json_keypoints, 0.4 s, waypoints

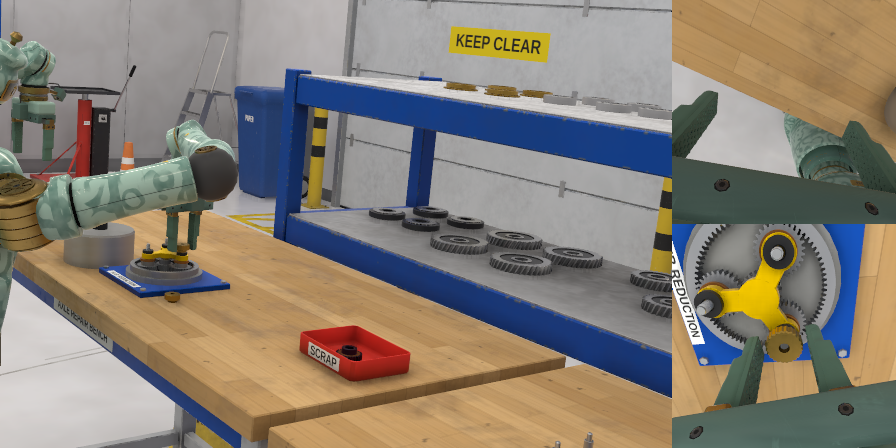R 520 -186 84, -1 0 -100, 100 -8 -1, 38. L 510 337 198, 0 1 -100, 0 -100 -1, 110. Base. Camera -782 -1636 537, 76 62 -19, 64 -76 9
{"right": {"points": [521.0, -186.3, 204.0, 491.3, -183.9, 84.2, 549.3, -188.7, 83.9]}, "left": {"points": [510.7, 336.7, 318.0, 510.3, 272.3, 197.7, 510.3, 402.3, 198.4]}, "base": [0.0, 0.0, 0.000]}

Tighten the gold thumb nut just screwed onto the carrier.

{"right": {"points": [521.9, -185.7, 204.5, 511.3, -186.6, 84.6, 531.4, -184.8, 84.5]}, "left": {"points": [510.8, 336.9, 317.9, 510.4, 272.5, 197.5, 510.4, 402.5, 198.2]}}
